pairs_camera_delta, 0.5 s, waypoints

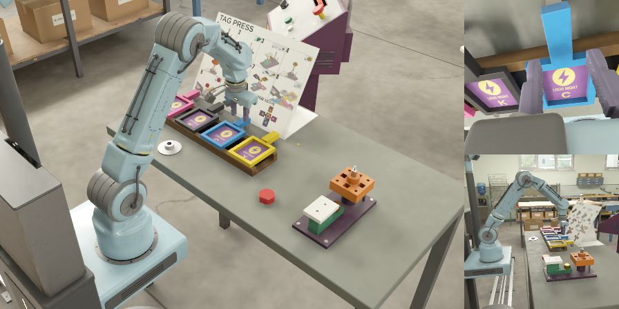R 10 -135 1586, 1 78 62, 72 43 -55, 41. Base. Camera 952, 0 -79 -62

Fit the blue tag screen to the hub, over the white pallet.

position x=+6 y=+28 z=+16 rotation rx=-0.1 ry=-0.6 rz=+0.0 grip=-9 | base forward=+0 left=+0 turn_left=+0.0
